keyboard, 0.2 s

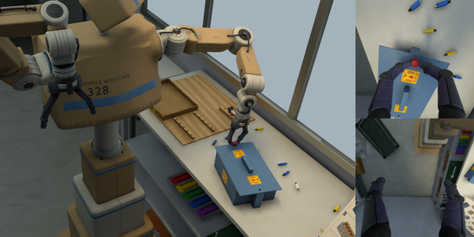R -265 711 938, 0 100 0, 85 0 53, 126, tips 0 -74 146, 0 74 147. L 332 1106 1348, -3 100 3, 84 1 54, 12, tips 0 15 145, 0 -14 146. Base. Camera 1222, 4 59 80, 100 -7 0

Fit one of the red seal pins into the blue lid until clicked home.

L> d1 i1 x12
